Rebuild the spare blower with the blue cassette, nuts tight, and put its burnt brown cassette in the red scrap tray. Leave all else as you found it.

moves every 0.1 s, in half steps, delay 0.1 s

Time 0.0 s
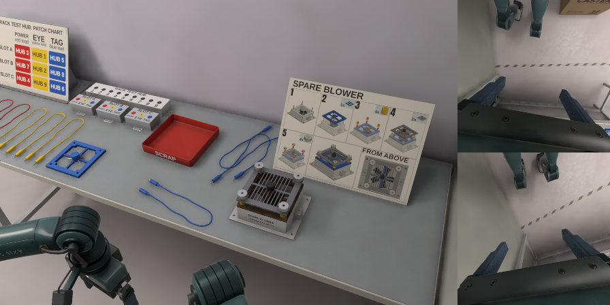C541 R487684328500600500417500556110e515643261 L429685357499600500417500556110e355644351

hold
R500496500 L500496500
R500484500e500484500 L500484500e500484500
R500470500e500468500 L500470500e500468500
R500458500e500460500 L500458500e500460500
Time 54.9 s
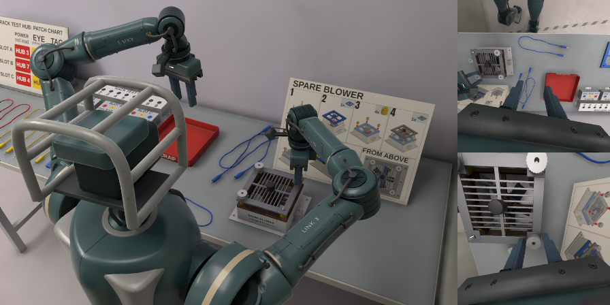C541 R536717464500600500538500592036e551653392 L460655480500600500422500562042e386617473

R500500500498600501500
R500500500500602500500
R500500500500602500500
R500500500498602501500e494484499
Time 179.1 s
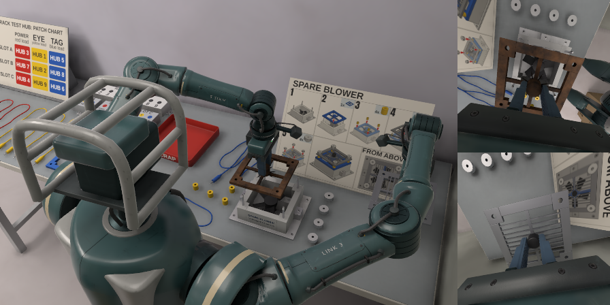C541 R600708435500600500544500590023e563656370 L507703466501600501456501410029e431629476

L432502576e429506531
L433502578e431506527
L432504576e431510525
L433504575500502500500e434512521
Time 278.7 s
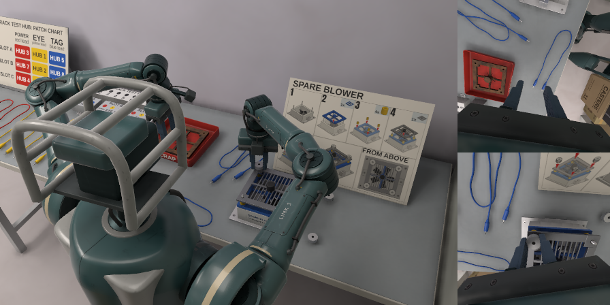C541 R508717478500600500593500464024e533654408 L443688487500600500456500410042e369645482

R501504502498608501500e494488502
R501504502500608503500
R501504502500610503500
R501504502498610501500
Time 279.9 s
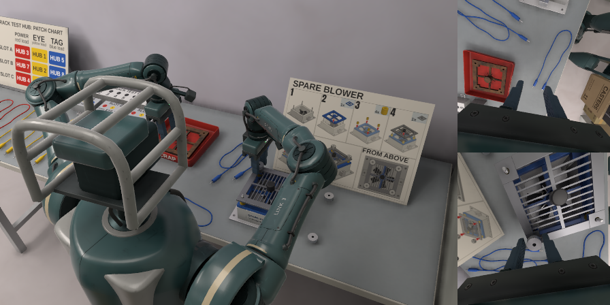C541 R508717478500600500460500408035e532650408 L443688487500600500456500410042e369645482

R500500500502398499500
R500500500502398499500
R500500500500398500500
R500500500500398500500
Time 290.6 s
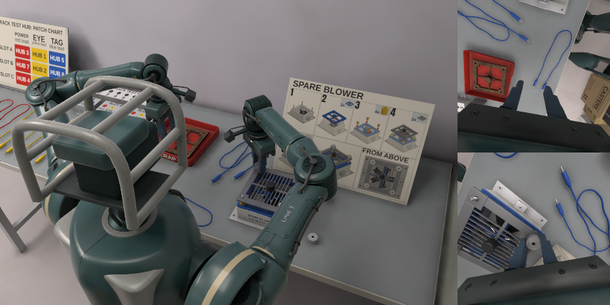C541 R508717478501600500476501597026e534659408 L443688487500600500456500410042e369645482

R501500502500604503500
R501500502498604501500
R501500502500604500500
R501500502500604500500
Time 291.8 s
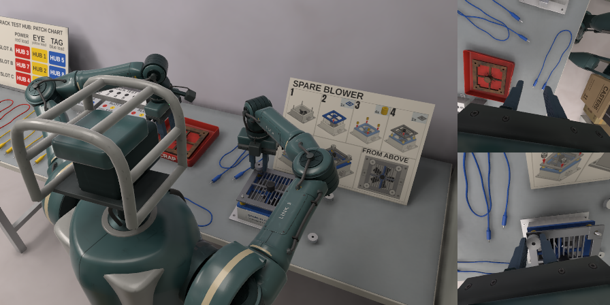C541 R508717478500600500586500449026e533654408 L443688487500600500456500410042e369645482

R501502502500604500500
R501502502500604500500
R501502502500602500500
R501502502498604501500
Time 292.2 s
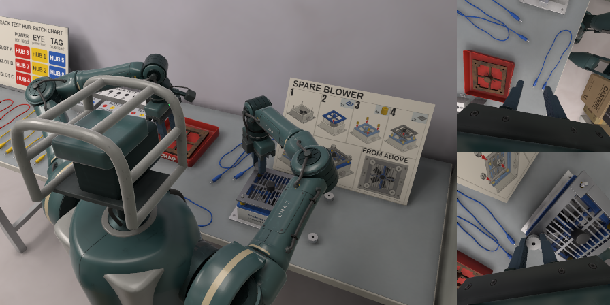C541 R508717478500600500524500403026e533652408 L443688487500600500456500410042e369645482

R503502500498604501500
R503502500500604500500
R503502500500596500510
R503502500500562500500
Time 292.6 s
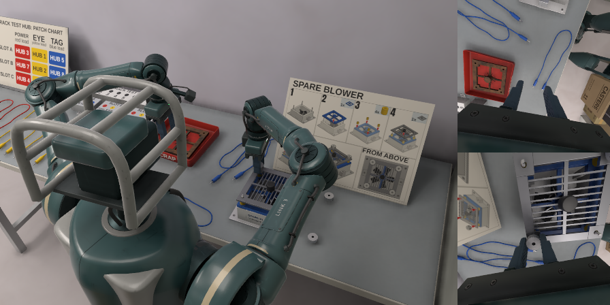C541 R508717478500600501450501413028e532650408 L443688487500600500456500410042e369645482

R501502502500520500500
R498500501500464500500
R497500500500418500500
R500500500500400500500e502504499
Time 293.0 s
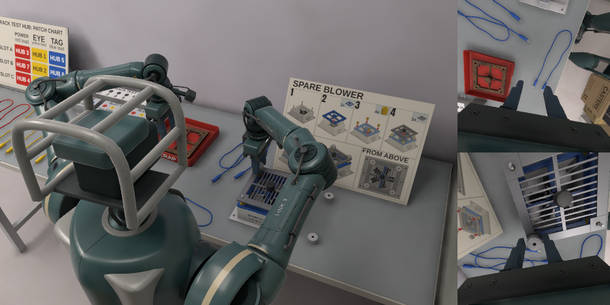C541 R508718478500600500469500405036e532651408 L443688487500600500456500410042e369645482

R500500500502398499500
R500498500502398499500
R500500500502398499500
R500500500502398499500
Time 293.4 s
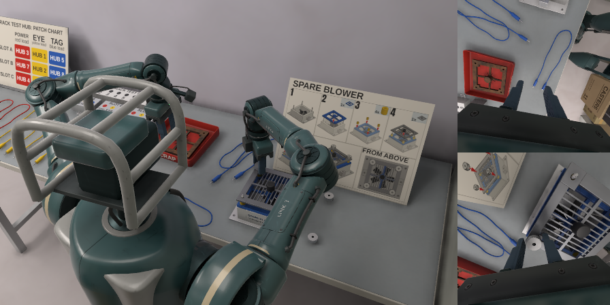C541 R508718478500600501545501411036e533653408 L443688487500600500456500410042e369645482

R500500500500396500500
R500500500500398500500
R500500500502398499500
R500500500502398499500
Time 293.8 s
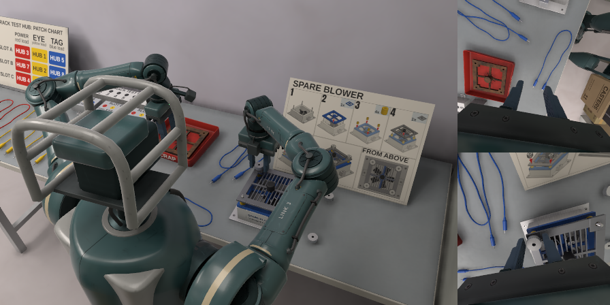C541 R508718478499600500595501469036e534655408 L443688487500600500456500410042e369645482

R500500500502398499500
R500500500502398499500
R500500500502398499500
R500500500500398500500
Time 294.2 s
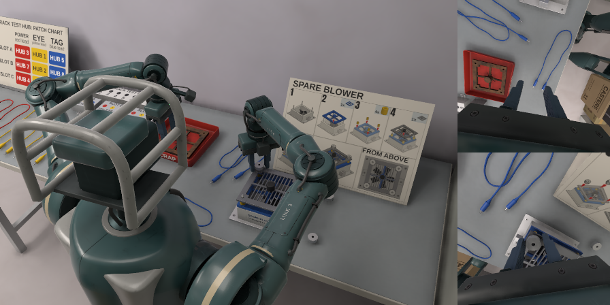C541 R508717478500600500593500536036e534657408 L443688487500600500456500410042e369645482

R500500500500398500500
R500500500502398499500
R500500500502398499500
R500502500502398499500
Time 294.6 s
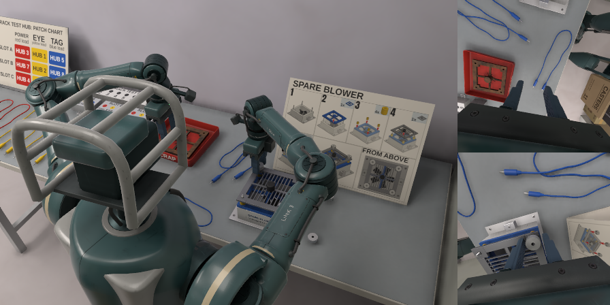C541 R508717478500600500532500595036e534659408 L443688487500600500456500410042e369645482

R500502500502396499500
R500500500500396500500
R500498500500398500500
R500500500502398499500
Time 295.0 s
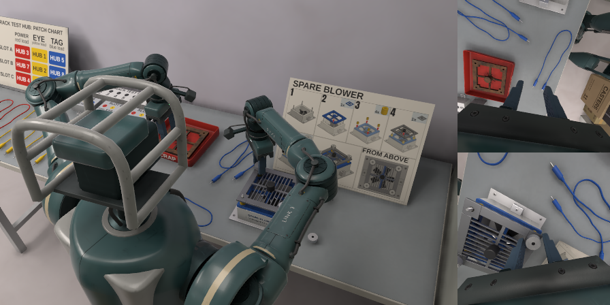C541 R508718478500600500455500589036e534660408 L443688487500600500456500410042e369645482

R500500500502398499500e500498500
R500500500500398497500
R500500500502396499500
R500500500500396500500
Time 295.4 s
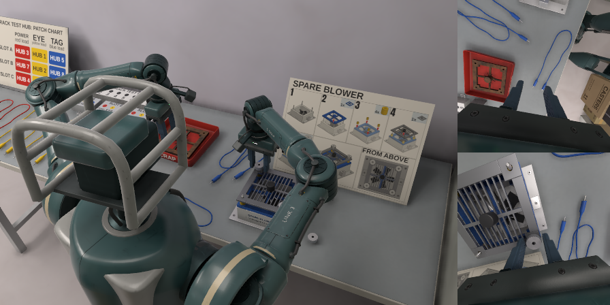C541 R508718478500600500405500531036e535660408 L443688487500600500456500410042e369645482

R500500500500404500479
R500500500502438499500
R500500500502474499500
hold
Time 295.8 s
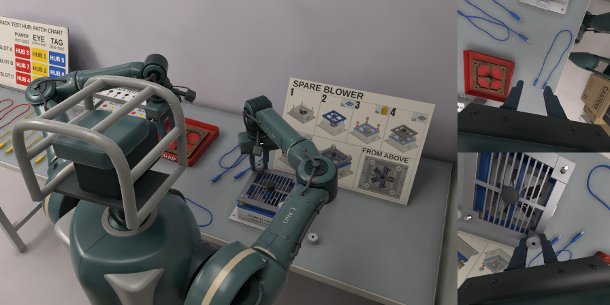C541 R508718478500600500401500483026e535661408 L443688487500600500456500410042e369645482

hold
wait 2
R502500499499544498500
R502500499497588500500
R502500499498602501500
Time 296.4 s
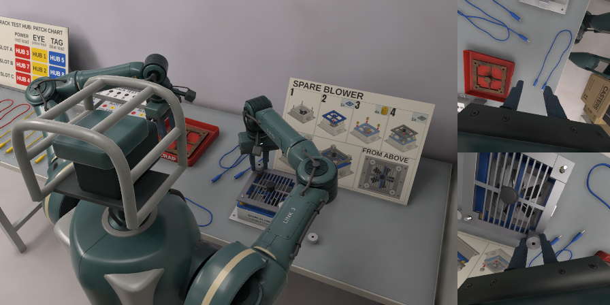C541 R508718478500600500400500506026e535661408 L443688487500600500456500410042e369645482

R502500499498602501500
R500500500498602501500
R500500500498602501500
R500500500498604501500
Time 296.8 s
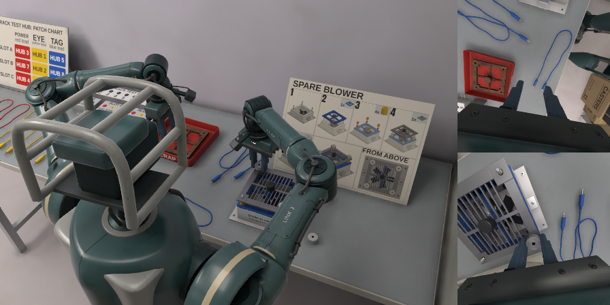C541 R508718478501600500433501574026e534660408 L443688487500600500456500410042e369645482

R500500500500604503500
R500500500498602501500e497486500
R500500500500602500500
R498500501500604500500
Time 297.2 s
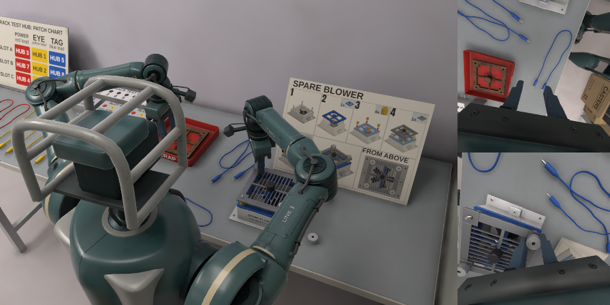C541 R508718478500600500505500600026e534658408 L443688487500600500456500410042e369645482

R500500503498604501500
R500500503498602501500
R500500503500602500500
R500500503501602502500
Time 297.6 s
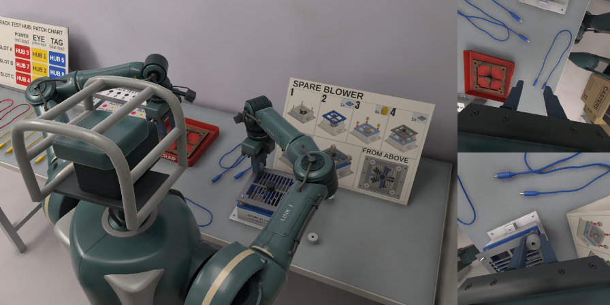C541 R508718478500600500575500567026e534657408 L443688487500600500456500410042e369645482

R500500503500602503500
R500500503500604503500
R501500504500602503500
R501500504500602503500
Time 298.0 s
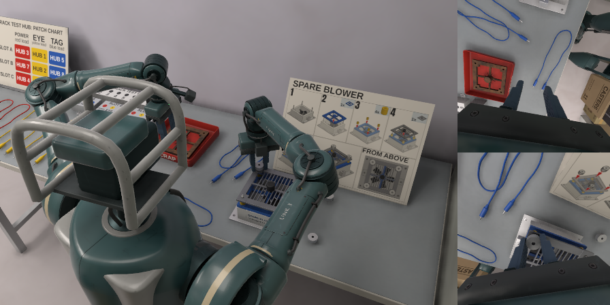C541 R508718478500600500600500494026e534655408 L443688487500600500456500410042e369645482

R502500503501602502500
R502500503500604500500
R502500503500604500500
R502500503501604502500
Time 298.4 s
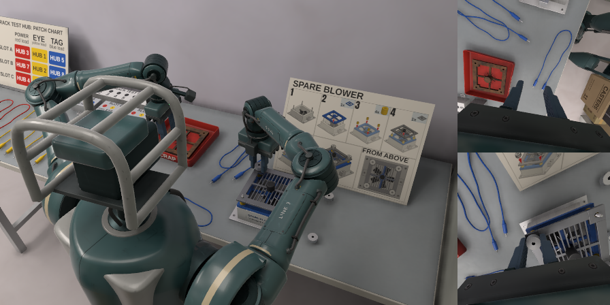C541 R508718478500600500567500426026e533654408 L443688487500600500456500410042e369645482

R502500503501602502500
R504500502500602500500
R504502502498602501500
R504502502498604501500
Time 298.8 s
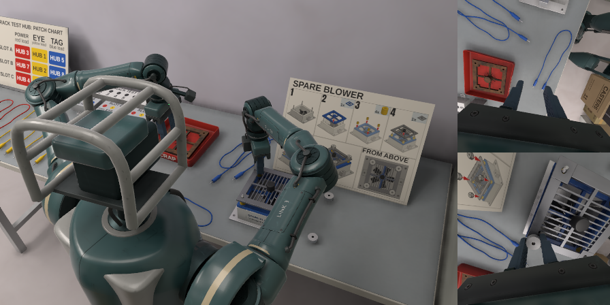C541 R508718478500600500495500400026e532652408 L443688487500600500456500410042e369645482

R503502500500596500510
R503502500500562500500
R500500500498520501500
R500498500500464500500
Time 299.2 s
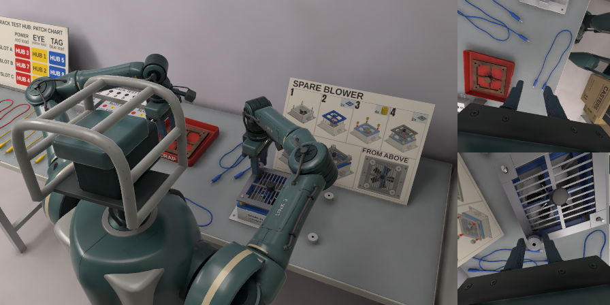C541 R509718478500600500442501419036e532650408 L444688487500600500456500410042e369645482

R500500500500418500500
R500500500500400500500
R500500500502396499500e501504502
R500500500502396499500
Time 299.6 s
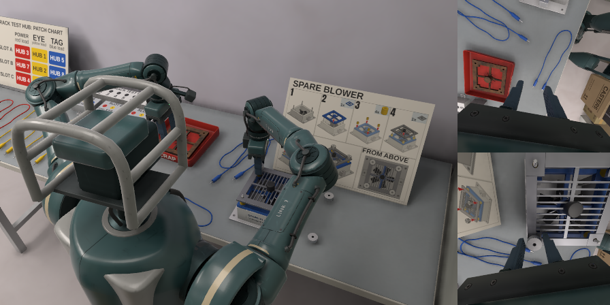C541 R508718478500600500497500400036e533652408 L443688487500600500456500410042e369645482

R500500500502398499500
R500502500502398499500
R500500500502396499500
R500500500502398499500
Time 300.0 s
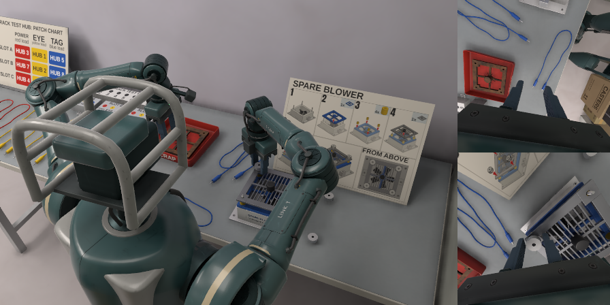C541 R508718478500600500569500428036e534654408 L443688487500600500456500410042e369645482

R500500500500398500500
R500500500500398500500
R500500500502398499500
R500500500502398499500
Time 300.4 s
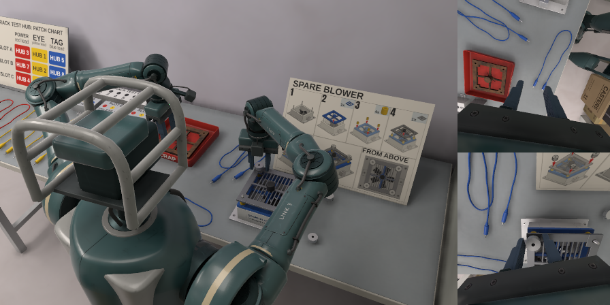C541 R508718478499600500600501498036e534656408 L443688487500600500456500410042e369645482

R500500500502398499500
R500500500502396499500
R500500500500396500500
R500500500500398500500
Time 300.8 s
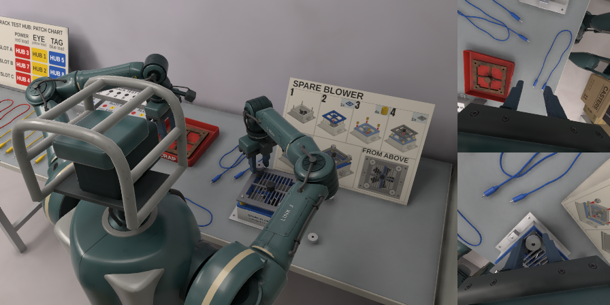C541 R509718478500600500572500569036e534658408 L443688487500600500456500410042e369645482

R500500500502398499500
R500500500502398499500
R500500500502398499500
R500500500502398499500
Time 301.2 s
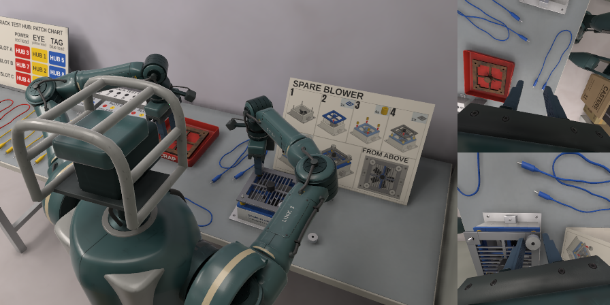C541 R508718478500600500502500600036e535660408 L443688487500600500456500410042e369645482

R500500500499398498500
R500500500499398498500e495498504
R500500500502398499500
R500500500502398499500
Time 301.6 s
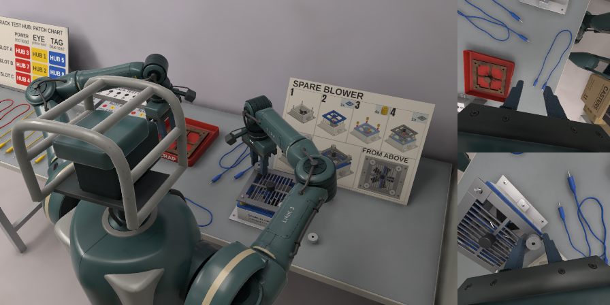C541 R508718478500600500431501572036e535660408 L443688487500600500456500410042e369645482

R500500500500398500500
R500500500500396500500
R500500500502404499478
R500500500502438499500
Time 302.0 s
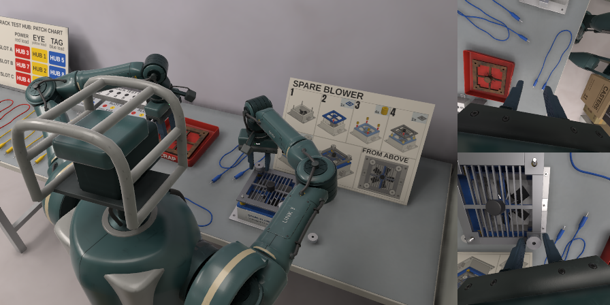C541 R508718478500600500400500503036e535661408 L443688487500600500456500410042e369645482

R500500500500474500500
hold
hold
hold
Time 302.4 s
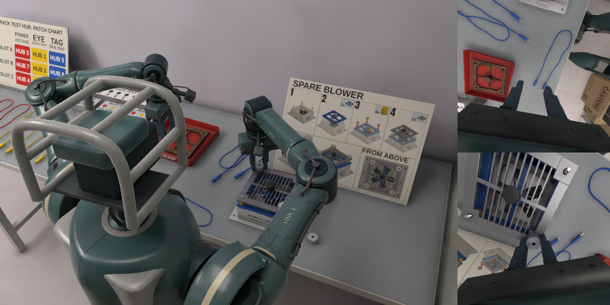C541 R508718478500600500401500483025e535661408 L443688487500600500456500410042e369645482

hold
R503500500500546500500
R503500500498592501500
R503500500498606501500
R501500502498608501500
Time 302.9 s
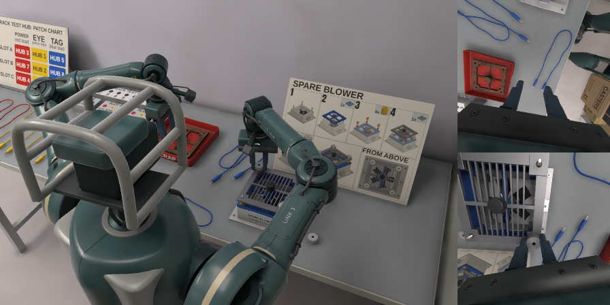C541 R508718478500600500406500535024e535661408 L443688487500600500456500410042e369645482

R501500502498610501500
R501500502498610501500
R500500500498610501500
R501500502498608501500e497488500
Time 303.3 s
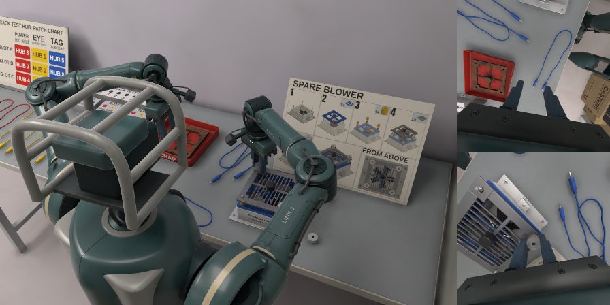C541 R508718478500600500463501593024e534660408 L443688487500600500456500410042e369645482

R501500502498608501500
R501500502500608500500
R501500502500608500500
R501500502498608501500
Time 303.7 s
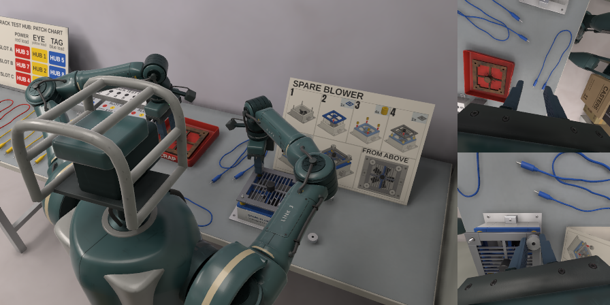C541 R508718478500600500542500591024e534658408 L443688487500600500456500410042e369645482

R501500502500608503500
R501500502500608503500
R501500502498610501500
R501500502498608501500
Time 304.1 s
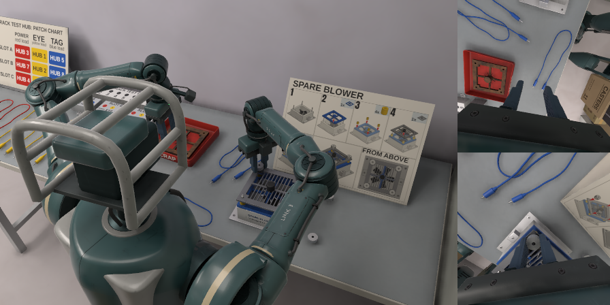C541 R508718478500600500595500531024e534657408 L443688487500600500456500410042e369645482

R501500502498608501500
R501500502500608503500
R501500502500608503500
R502502503500604503500
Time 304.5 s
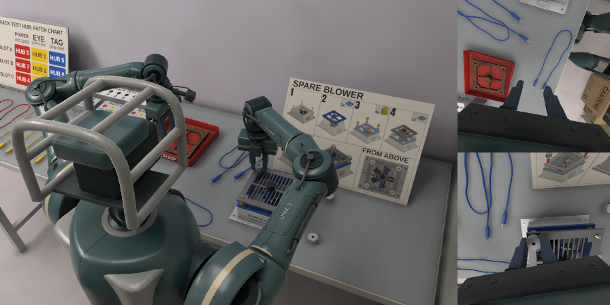C541 R508718478500600500592500461024e534656408 L443688487500600500456500410042e369645482

R502502503501582502500
R502500503500558500500
R502500503500546500500
R502500503500544500500
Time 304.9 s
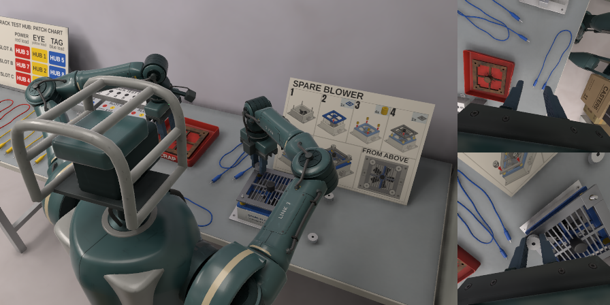C541 R508718478500600500554500416024e533654408 L443688487500600500456500410042e369645482

R502500503500546500500
R501502502500544500500
R501502502501532502500
R501502502501522502500
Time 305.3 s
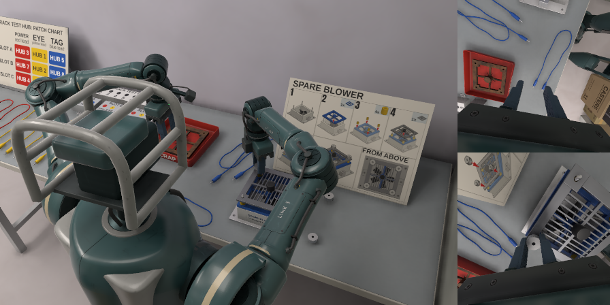C541 R508718478500600500528500404024e533653408 L443688487500600500456500410042e369645482

R501502502500518500500
R501502502500516500500
R501502502500516500500
R503502500500516500500e497490500
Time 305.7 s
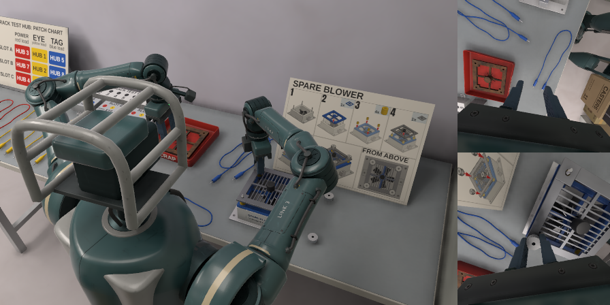C541 R508718478500600500517500401024e533653408 L443688487500600500456500410042e369645482

R503502500500516500500
R500500500500498500500
hold
R500500500500496500500
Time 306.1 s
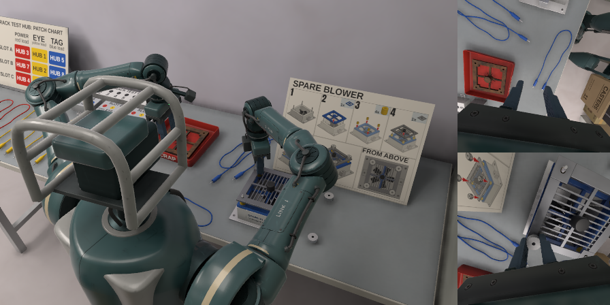C541 R508718478500600500514500401024e533652408 L443688487500600500456500410042e369645482

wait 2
R500500500500498500518
R500496500
R500478500500496500500
R504456499500488500500
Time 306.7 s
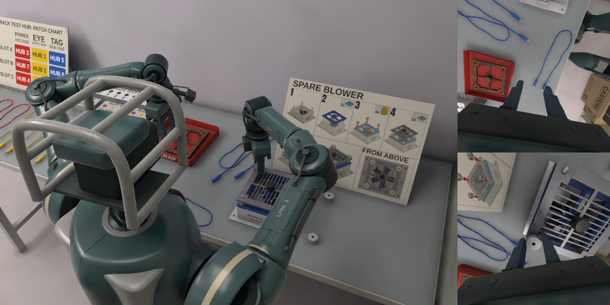C541 R508717478500600500515500401040e532651408 L443688487500600500456500410042e369645482

R523444494500460500500
R543446488500430500500
R570470481502418499500
R590492475502418499500
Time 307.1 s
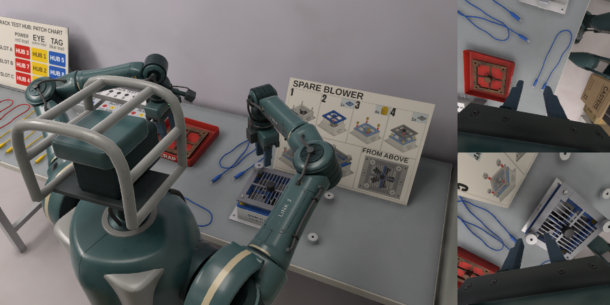C541 R515706476500600500550500414042e537648403 L443688487500600500456500410042e369645482

R598502472500420500500
R599502473500420500500
R597506474502418499500
R596512476502416499500
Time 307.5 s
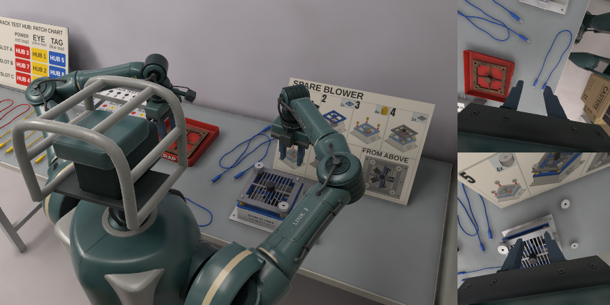C541 R537706470500600500591500458042e548651394 L443688487500600500456500410042e369645482

R590524477500412497500
R575540481500410497500
R557558486502410499500
R542570490500412500500
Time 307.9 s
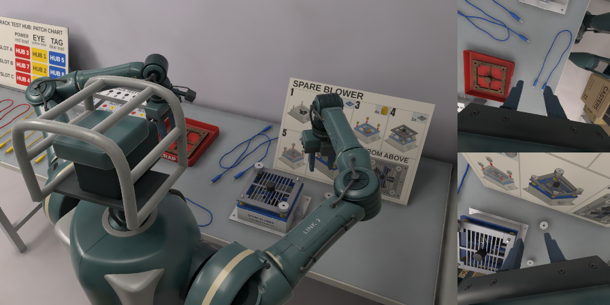C541 R553711465500600500599500516042e552655390 L443688487500600500456500410042e369645482

R524566492499428498500
R510558497500446497500
R503542500502468499500
R500528500500486500500
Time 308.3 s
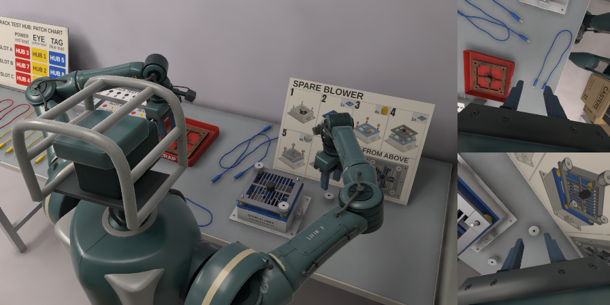C541 R559727464500600500574500567042e554664389 L443688487500600500456500410042e369645482

R500514500
R500504500
hold
hold
R500518500
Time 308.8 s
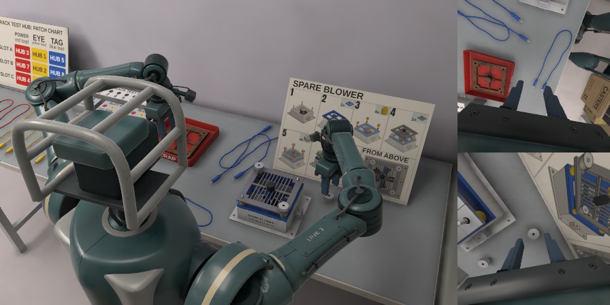C541 R559730464500600500572500570042e554665390 L443688487500600500456500410042e369645482

R500534500
R500536500
R500530500
R499528498
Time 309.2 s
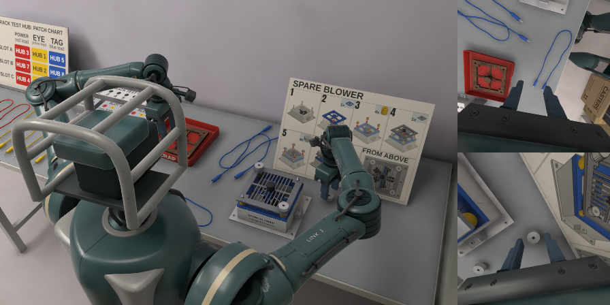C541 R559736464500600500572500570042e554669390 L443688487500600500456500410042e369645482

R500522500
R501512502
R500504500
hold
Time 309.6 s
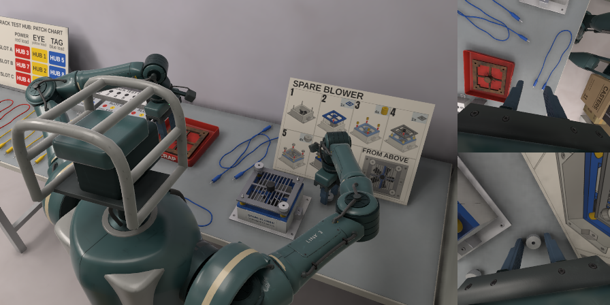C541 R559740464500600500572500570042e553671390 L443688487500600500456500410042e369645482

R500500500500500500474
hold
hold
hold
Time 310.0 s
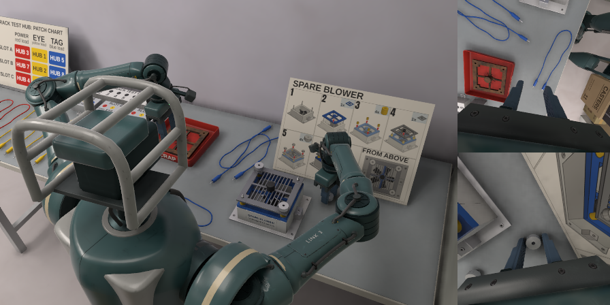C541 R559740463500600500572500570026e553671390 L443688487500600500456500410042e369645482

hold
hold
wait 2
R500476500502482499500
R497452500502462499500
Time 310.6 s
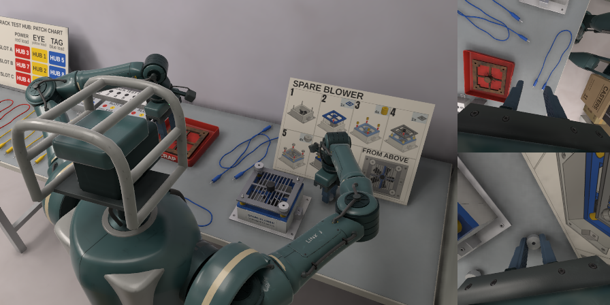C541 R559738464500600500568500574024e554670390 L444688487500600500456500410042e369645482

R494438499500440500500
R490436500500420500500
R484438502500412500500
R478442501499410498500
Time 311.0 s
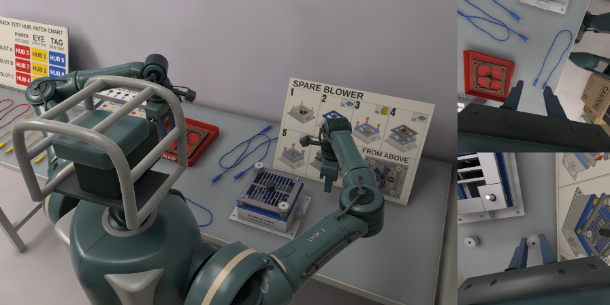C541 R557724464500600500518500598024e554664389 L443688487500600500456500410042e369645482

R473444500499410498500e496466498
R467446499500408500500
R461452501500410500500
R454456501500412500500
